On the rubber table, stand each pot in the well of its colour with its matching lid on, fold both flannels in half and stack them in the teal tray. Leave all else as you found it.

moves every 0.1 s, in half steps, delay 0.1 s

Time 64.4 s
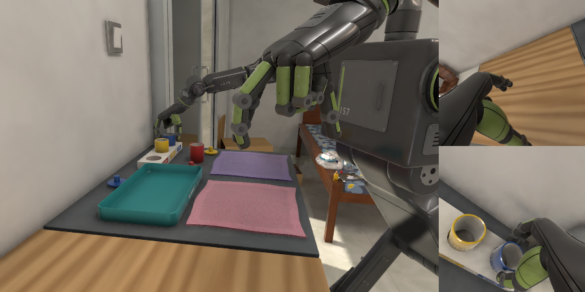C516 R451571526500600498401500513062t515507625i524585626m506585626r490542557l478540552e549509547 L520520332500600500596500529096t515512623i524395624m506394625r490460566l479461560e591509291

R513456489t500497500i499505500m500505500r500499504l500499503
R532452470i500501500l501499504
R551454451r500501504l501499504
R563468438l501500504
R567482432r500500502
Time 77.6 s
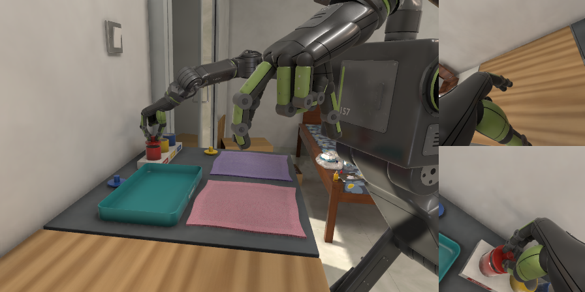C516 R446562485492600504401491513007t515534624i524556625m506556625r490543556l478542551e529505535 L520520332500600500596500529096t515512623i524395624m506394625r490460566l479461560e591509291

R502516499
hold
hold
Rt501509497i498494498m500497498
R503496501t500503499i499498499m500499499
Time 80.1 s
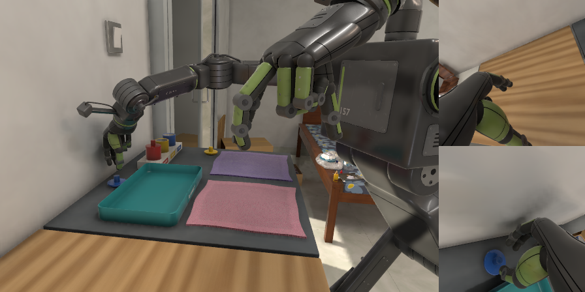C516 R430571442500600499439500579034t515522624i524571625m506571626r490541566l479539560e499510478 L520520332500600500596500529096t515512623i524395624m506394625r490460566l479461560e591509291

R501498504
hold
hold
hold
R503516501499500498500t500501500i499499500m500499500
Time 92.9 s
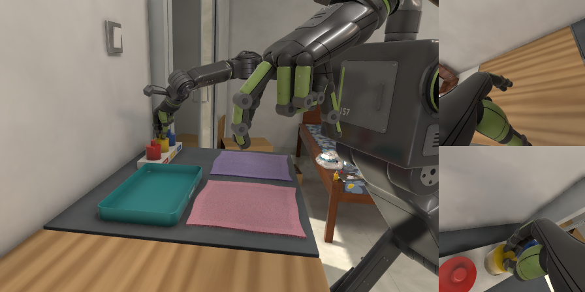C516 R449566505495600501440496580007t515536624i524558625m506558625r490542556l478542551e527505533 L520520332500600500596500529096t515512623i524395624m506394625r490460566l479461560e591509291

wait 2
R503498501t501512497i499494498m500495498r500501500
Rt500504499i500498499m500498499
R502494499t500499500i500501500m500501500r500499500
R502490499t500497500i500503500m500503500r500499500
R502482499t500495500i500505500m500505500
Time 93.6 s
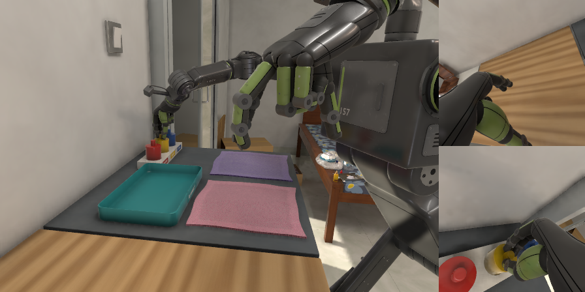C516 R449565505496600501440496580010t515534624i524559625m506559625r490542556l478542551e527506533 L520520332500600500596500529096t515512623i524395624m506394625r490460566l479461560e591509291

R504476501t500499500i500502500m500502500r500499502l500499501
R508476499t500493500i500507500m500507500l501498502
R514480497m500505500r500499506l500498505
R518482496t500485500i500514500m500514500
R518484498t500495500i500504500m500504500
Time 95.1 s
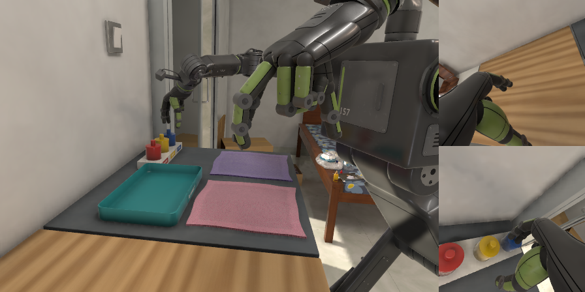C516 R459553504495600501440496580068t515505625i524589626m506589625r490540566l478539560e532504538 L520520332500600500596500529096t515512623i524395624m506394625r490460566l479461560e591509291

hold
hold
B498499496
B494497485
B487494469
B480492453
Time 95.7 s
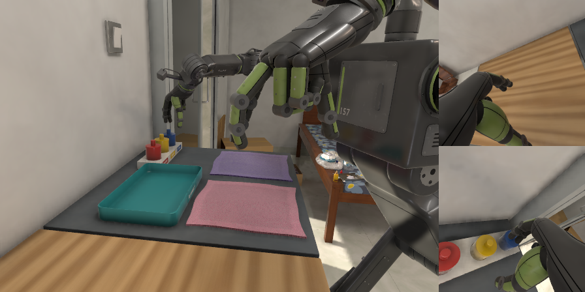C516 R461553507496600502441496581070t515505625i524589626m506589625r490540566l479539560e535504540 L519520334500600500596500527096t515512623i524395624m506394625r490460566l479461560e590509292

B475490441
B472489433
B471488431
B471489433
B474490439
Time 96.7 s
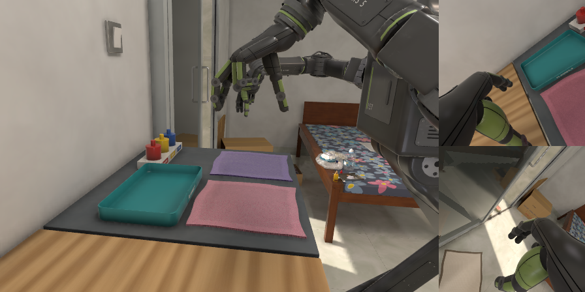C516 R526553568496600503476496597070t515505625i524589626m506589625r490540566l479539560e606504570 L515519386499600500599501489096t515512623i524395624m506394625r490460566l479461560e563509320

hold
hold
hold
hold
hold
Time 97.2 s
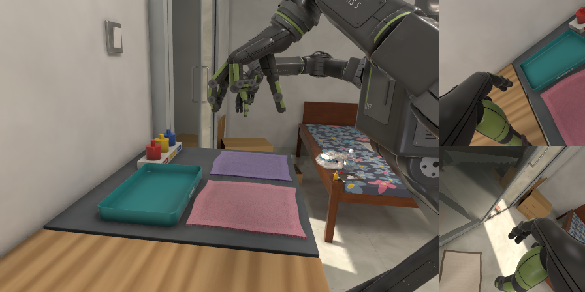C516 R525553567497600503476496597070t515505625i524589626m506589625r490540566l479539560e605504570 L513520385500600500599500489096t515512623i524395624m506394625r490460566l479461560e563509320

hold
hold
R502500489500492500500t500503500i499500500m500499500 L503508516500502500500t500498500i500501500m500502500
R507504477500482500500t500507500i499497500m500496500r500500499l500500498 L509518537500504500500t500495501i500504501m500505500
R508508463500472500500t500503500i500499500m500499500r500499500l501500500 L511530557500506500500t500491502i500507502l500500499
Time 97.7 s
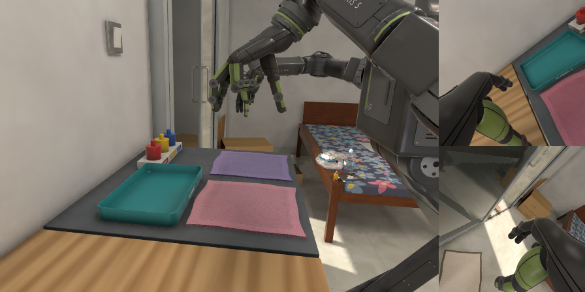C516 R525553567496600503474496596069t515505625i524589626m506589625r490540566l479539560e606504570 L514520387500600500599500488096t515512623i524395624m506394625r490460566l479461560e562509320

R508510455500466500500t500507500i500496500m500496500r500500498l501500498 L512538572500506500500t500494501i500506501m500504500
R506510451499464498500t500501500i501500500m500499500r500500501l500500501 L510544579500506500500t500493502i500504501
R506510451499462498500t500507500i500497500m500496500r500501499l500500499 L510544579501508502500t500483502i499508501m500508501r500500498l501499498
R508510449500462500500t500501500i500499500m500499500r500500501l500500501 L512544578501508502500t500497499i500503499m500505500r500500501l501500500
R509510448500462500500t500506500i499496500m500496500r500500499l500500499 L512542578500508500500t500501499i500501499m500505500r500500501l500500501
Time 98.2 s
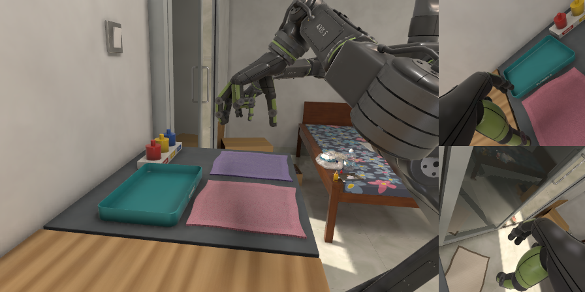C516 R527557554497600502443496582057t515513625i524586626m506585625r490540565l479539559e611506571 L516532408499600500598501482077t515496626i523405627m506403626r490460565l479461558e548514334

R508508449500462500500t500500499i500499500m500499500r500500501l500500501 L512542578500508500500t500505498i500500499m500504499
R506508451499462498500t500506499i500497500m500496499r500500499l500500499 L512542578503506501500t500499500i500504500m501505500e463520559
R508510451499462498500t500499500i500499500m500499500r500500501l500500501 L512542578503506501500t500497500m501505500e467518564
R508510451500464500500i500496500m500497500 L512542576500508500500t500496500i500504500m500505500e470520566
R508510449500462500500t500502500i500498500 L510542577500508500500i500504500m500505500
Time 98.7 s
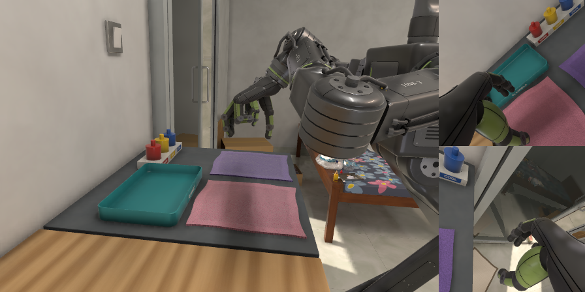C516 R529560541497600501418497557051t515516624i524583626m506581625r490540565l478539559e614507571 L519544430499600500597501475072t515497625i523410626m507410625r490460566l478461560e538519352

R508512449499462498500t499500500i500496500m500496500 L512544576501508502500t500492500i500504500m500505500
R508510449499462498500t500504500i500499500m500498500 L512542578503508501500t500497500i500504500m500505500
R508510449500462500500t500508499i500496499m500496499r500500498l501500498 L512542578502508499500t500492500i500509500m500505500
R508510449500462500500t500502500i500498500m500499500r499500500l501500500 L510542577500506500500t500497500i500504500m500505500
R508512451499464498500t500506499i500495499m500496499r500500498l501500499 L510544577501506502500t500492500i500504500m500505500
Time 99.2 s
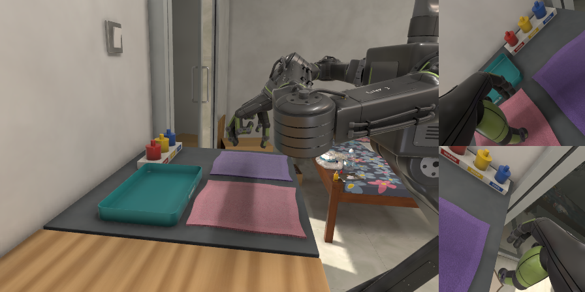C516 R530564528497600501403497525041t515521624i524578625m506577625r490540565l479539559e614508571 L522556451499600500595501468057t515489625i523418626m506417625r490460566l478461560e533526371

R506518451499464498500t500499500i500499500m501500500r500500501l500500501 L511550574503508501500t500497500i500505500m500505500e499520564
R505528454500466500500t500506500i500497500m500497500r500500499l500500499 L512558570503508501500t500497500m500505500
R504548463500476500500t500499500i500500501m500500501r500500501l500500501 L510568552t500497500i500505500m500504500
R503562473500486500500t500505500i500497500m500497500r500500499l500500499 L507574533500502500500t500496500i500503500m500503500
R501556485t500495500i500499500m500500501r500500501l500500501e478506499 L503560516t500494499i500503499m500503499r500500499
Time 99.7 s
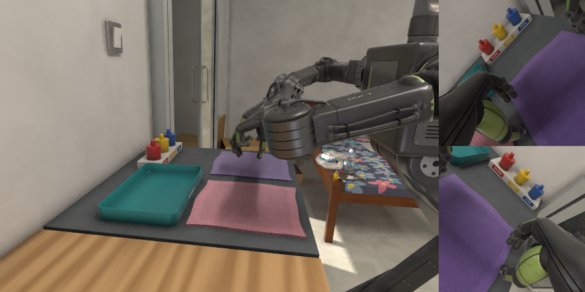C516 R532571517498600500400499498035t515525624i524575625m506575625r490540565l479539559e611509571 L524570469498600500593501463046t515485625i523423626m506424625r490460566l478461560e534532383

R501538491 L502542506t501483497i500509499m500509498r500500497l501500498
R501516496m500501500 L501520497t500499500i500501500m500500501r499500500l501500500
L503504497m500498501r500500501
R502498499 Ll500500501
Li500498500
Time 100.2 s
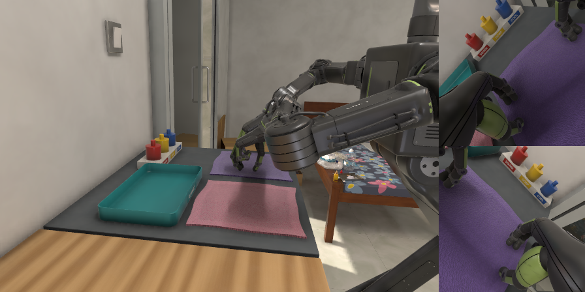C516 R531580515499600500400499496039t515520624i524574625m506574625r490540566l478539559e608510570 L524580471498600500593501463034t515477624i523428625m506428625r490460566l479461559e536538385

hold
hold
L501496497
L502496495
hold
hold
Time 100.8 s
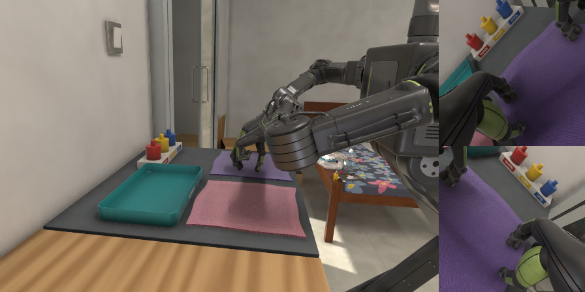C516 R532580515498600500400498496039t515520624i524574625m506575625r490540566l478539559e608510570 L524580471498600500593501463039t515480625i523426625m506426625r490460566l479461560e536538385

hold
R501504497 L502502499
R503512497 L500510500
R503516497 L500514500
R501510497 L501510497
R501506497t500511500i500489500m500489500 L501506497t500487500i500512500m500512500
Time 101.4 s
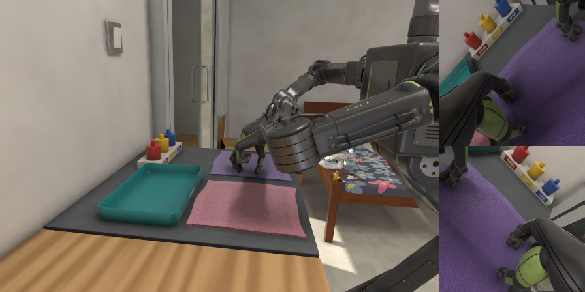C516 R532583515498600500400498496039t515519624i523573625m506574625r490540566l478539559e607511570 L524582471498600500593501463039t515480625i523426625m506426625r490460566l479461560e536539385

Ri500489500 L501506497
R504506499t500509500i500488500m500488500 Lt500486500i500513500m500513500
Ri500495499m500497499 L503508497t501491498i500504499m500505498
R506506498t501516496i499490497m500493497r500501498l501500498 Lt502481494i499509497m499511496r500500497l500500498
R506506498t503527492i498485495m499488495r500500497 L505506496t503472489i498513495m499517493l501500497
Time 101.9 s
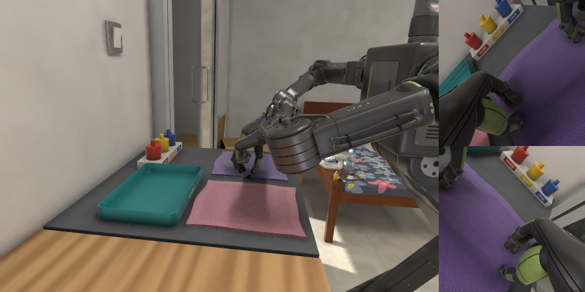C516 R531583515498600500400498496025t515525624i524566626m506565625r490540566l479539559e607511570 L523583471498600500593502463017t515468624i524438625m507434625r490460566l479461559e536539385

Rt503530490i498484495m499487495l501500497 Lt503472488i498514495m499517493r500500497
R504502499i498487496r500500497 Lt502482492m499510496r500500497l501499497
Ri498490497m500492497r500500497l501500497 L503502497r500500497
R506502498t501514494 L503504497i498510497r500500497l500500498
R504504499i498489496m500492497r500500497l500500498 Lt502482492i498511497m500508497r500500497l500500498
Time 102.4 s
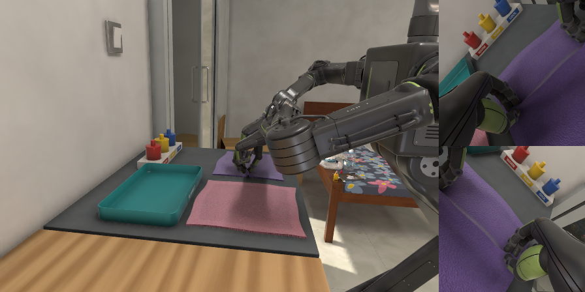C516 R531583515498600500400498496000t516542621i523557624m506557623r490540561l479539555e607511570 L524583471498600500593502463000t516457621i523442624m505444623r490460561l479460555e537539384

Rt502516493i499488496m499491497l500500498 L503506497l500500498
Rr500501497l500500498 L503506497r500499497l500499498
Ri498488496m500490496l500501498 Lt502483493l500499498
Ri498488496m500491496r500501498 Lt501486495i499509498m500506498
Rt501515494m500492497 Lt501488496i499508498m500505498r499499499
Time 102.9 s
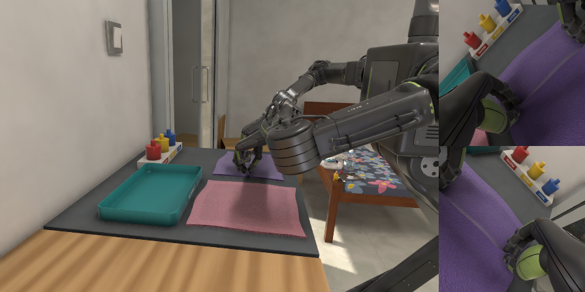C516 R531583515498600500400498496000t517542621i523557624m506555623r490541558l479540552e607511570 L523583471498600500593502463000t516458622i523442624m506444623r491459557l479459552e537539384

Rt500513495i498490497m499493497r499501499l500501499 Lt501491497i499507498m500504499l500499499
Ri498490497m500493497 Lt501485494i499509497m500507497r499499499
R506502498t500514495r499501499l500501499 L503504497t501484493i498510496r500499499
R506500498i498489496r500501499l500501499 L503502497t501483493r500498499
R506498498t500515494m500492496r500502499 L506500498
R506496498i498488496 L505498496
R506494498t500515494 L503494497m499508497
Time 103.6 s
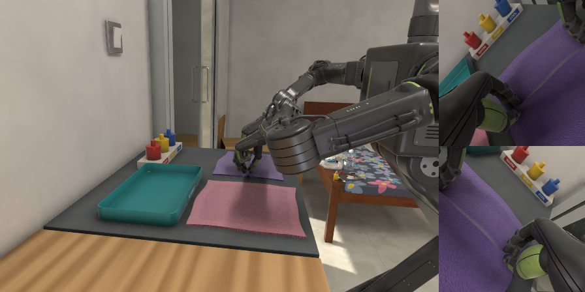C516 R531583515498600500400498496000t517542622i523556625m507555624r490543556l478542551e607511570 L524583471498600500593502463000t516458623i523443625m506445624r490457556l478458551e537539385

R503484497m499491496 L503484497
R503466497500498500500t500516493 L504464499i498511496
R502448495t500517493i497488495 L504446499m500508496
R501438491 L504438499499500503500
R497430486m499491496 L499430492
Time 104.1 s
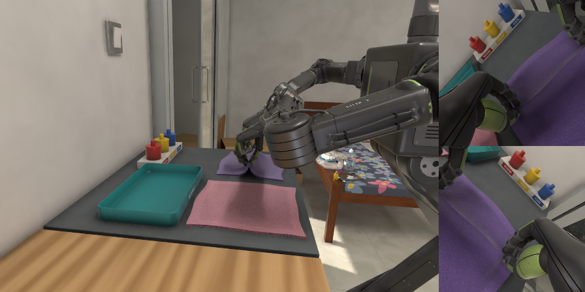C516 R532575514498600500400498495000t518541622i524555625m507554624r490543556l478542551e609510571 L524575471498600500593502463000t516458623i523443625m506445624r490457556l478458551e535537385

R493422481501498502500 L495422485501500504500e486456496
R491418474499498504500 L492418477501500504500
R491416467499500504500 L492416471499500504500
R486418458501500504500e461466490 L487418462499500504500e489444468
R479426446501500504500e443460482 L480426448501500504500e494432451
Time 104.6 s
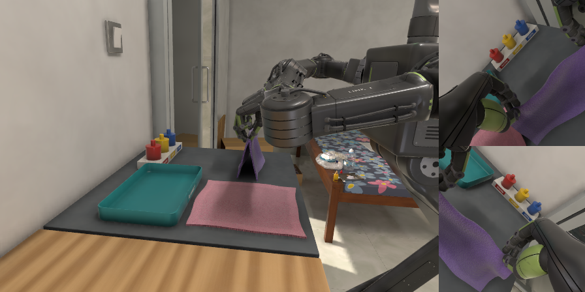C516 R530554509496600500400496494000t518541623i524555625m507554625r490543556l478542551e607505570 L522554466495600500593505463000t516458623i523443625m506445624r490457556l478458551e532526383

R469440428502500506500e423458474 L471442430501500504500e501450430
R463462413 L467464412501498504500e510478412
R460478402501498504500 L461478401501498504500
R458488396499498504500 L460488397499500504500
R458492396499498504500 L460494397499500504500
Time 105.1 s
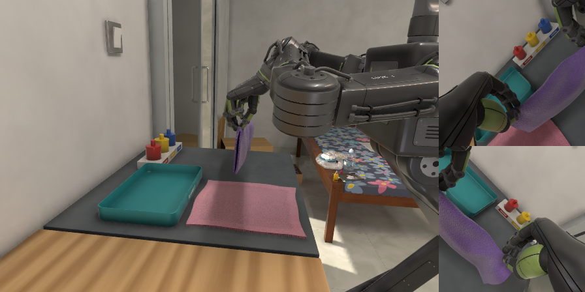C516 R520543487492600501401492493000t518541623i524555625m507554625r490543556l478542551e584495561 L513543445491600501593509464000t516458623i523443625m506445624r490457556l478458551e534516363

R458494398499500504500 L461494399
R458494398500500506500 L460494397501498504500
R458492398502498506500e426482409 L461494399501498504500
R461494401501498504500 L462492403
R464494409 L463492407499498503500
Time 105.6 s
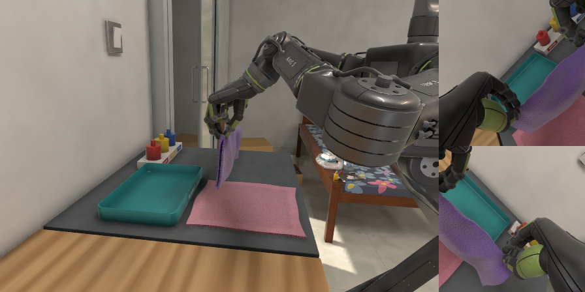C516 R508542459489599501401489492000t518541623i524555625m507554625r490543556l478542551e560490539 L501542417488599501593512465000t516458623i523443625m506445624r490457556l478458551e546517337

R470494426499500504500 L470494426499498504500
R478494448 L480496448
R489496474 L489496474
L497496492
R503498501
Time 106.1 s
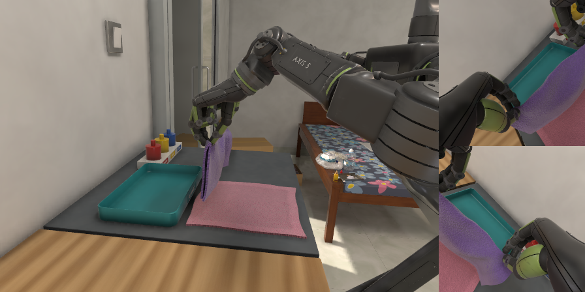C516 R502541444487599501401487492000t518541623i524555625m507554625r490543556l478542551e551489522 L495541402486599501593513465000t516458623i523443625m506445624r490457556l478458551e556517326

hold
hold
hold
hold
R501498504 L504500505
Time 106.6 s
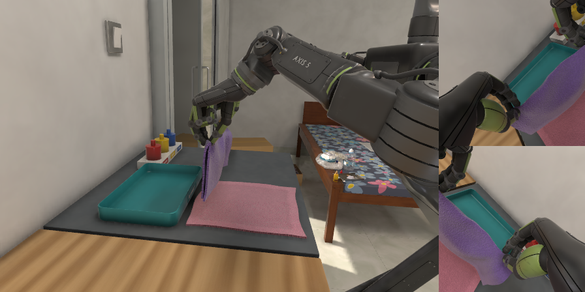C516 R502541444487599501401487492000t518541623i524555625m507554625r490543556l478542551e551489521 L495541402486599501593514465000t516458623i523443625m506445624r490457556l478458551e556517325

R502498506
hold
hold
hold
hold
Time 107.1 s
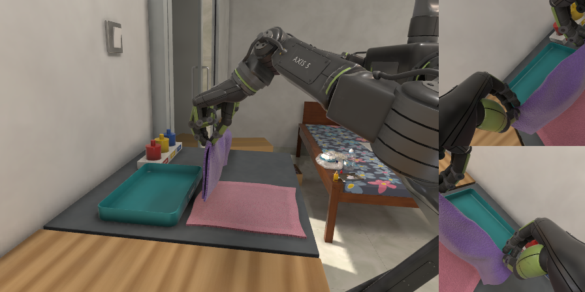C516 R502541444487599501401487492000t518541623i524555625m507554625r490543556l478542551e551489522 L495541402486599501593513465000t516458623i523443625m506445624r490457556l478458551e556517326

hold
R479498505499498504500 L479498505501500504500
R452500508501498508500 L453498510503500508500
R424502514502500512500 L424500514502500512500
R406502516503500514500 L404500516501500516500
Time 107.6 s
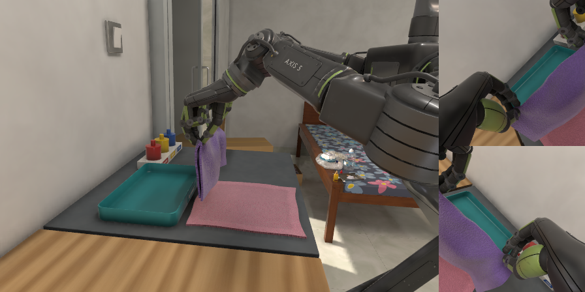C516 R495542445483599502402483491000t518541623i524555625m507554625r490543556l478542551e551490522 L488541403483598502592517466000t516458623i523443625m506445624r490457556l478458551e554518327

R396502517501500516500 L395500515502500518500
R396502517502500518500 L395500515504500518500
R396502517502500518500 L396500517504500518500e466508548
R397502515502500518500 L396500517502500518500t501483493e465504552
R400508516502500518500 L400504516502498518500e467508556
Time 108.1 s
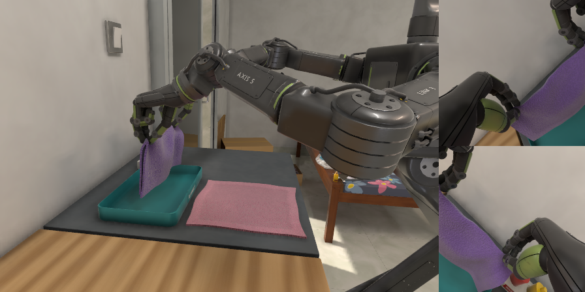C516 R466543449469595504405470491000t518541623i524555625m507554625r490543556l478542551e547495516 L459542407469595505589531466000t516458623i523443625m506444624r490457556l478458551e546521338

R412516516501500516500 L410514514504498518500e473514552
R443536511500500513500t500517493 L439534508503500514500
R475554507 L473552503m499509496
R505560502500500500500 L504558499500500500500
R525556500498500494500 L524556496500500494500
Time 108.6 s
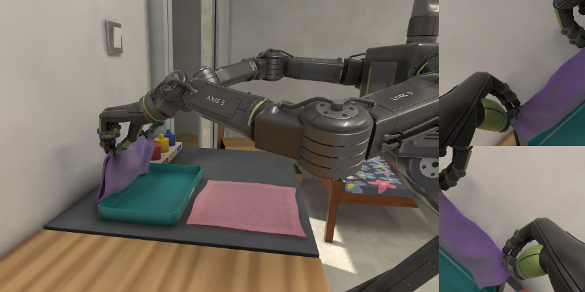C516 R449552451461592505408461491000t518541622i524555625m507554625r490543556l478542551e544504508 L442551410460592506586539467000t516457623i523443625m506444624r490457556l478458551e540525349

R542550498498500488500 L540548493498500488500
R552544497497500484500 L552544492497500484500
R556542496496500482500 L555540494496500482500
R554542496498500482500 L553542494498500482500
R549542496499500484500 L549540494499500484500
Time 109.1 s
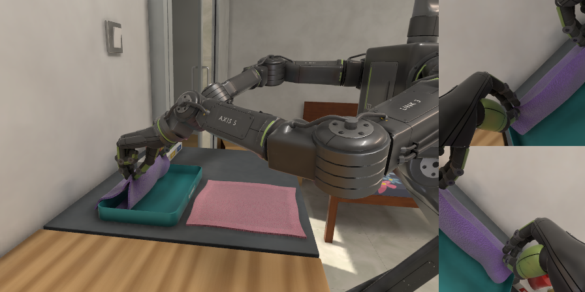C516 R461566450472596503404473491000t518541623i524555625m507554625r490543556l478542551e545509511 L454564407472596504590528466000t516458623i523443625m506444624r490457556l478458551e544530344

R546542497499500484500 L547542494497500484500
R544542498499500484500 L543542496497500484500i499511496e507504491
R539540497497500486500 L539542497497500486500e506506494
R533534497498500488500 L533532497498500488500e506506494
R527526497499500490500 L527526497499500490500
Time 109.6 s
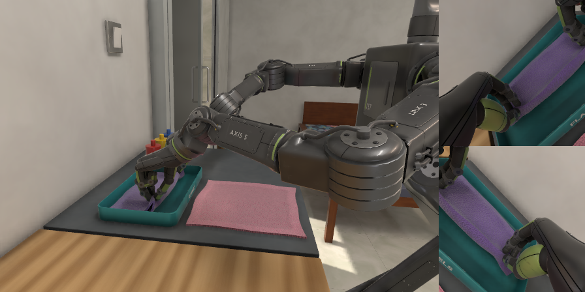C516 R472577449486599501401486492000t518541623i524555625m507554625r490543556l478542551e545512513 L465577406485599502593514466000t516458623i524444625m506445624r490457556l478458551e548533340

R516512499 L515512499t502482492
R507504502499500498500
hold
hold
R503496501
R503494501t499509496i498494497m499497497r500499502l500499501 L503496501t501491496i498504498m500503498r500501502l500501501
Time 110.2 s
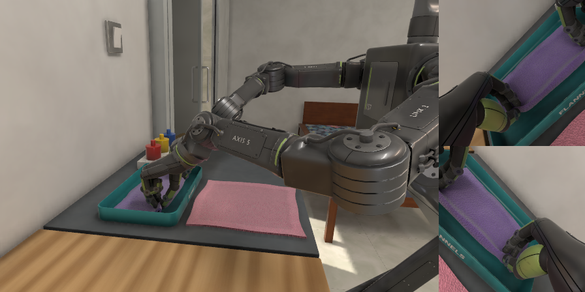C516 R475580448490599501401490492000t518541623i524555625m507554625r490543556l478542551e546514514 L468579405489599502593511466000t516458623i524444625m506445624r490457556l478458551e549533339

Rt498493501i499507500m499509500r500498505l501499503 L503494501t499507500i499493500m501492500r500501504l500501503
Rt497483502i500515500m500516501r500496507l501498508 Lt499518501i500486500m501485501r500504507l501502507
R503494501t498480502i500516500m500517501r500498507l501499505 L503494501t499521502i500485501m501484502r500502508l501501504
R503490501t499484501i500511500r500499505 L503492501m500489501
R503474501t500493500i500504500m500504500r500501503l500500502 L503474501t500506500i500496500m500496500l500500502
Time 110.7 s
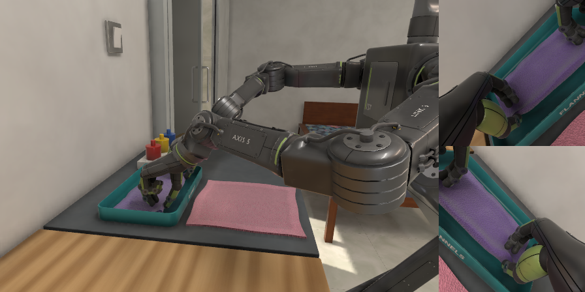C516 R475580448490599501401490492024t515528624i524568625m506567625r490540563l479540557e546513514 L468579405489599502593511466025t515472624i524432625m507432625r490460563l479460557e549533339

R503456501t500497500i500502500m500502500r500500502 L503456501t500503500i500498500m500498500
R505440502t500498500i500503500m500503500 L505440502500500500500t500503500i500498500m500498500r500500501
R513436502t500498500l500500501 L513438500l500500501
R543450496499500498500i500501500 L542450492499500496500
R574472489498500494500 L575472485498502494500m500499500
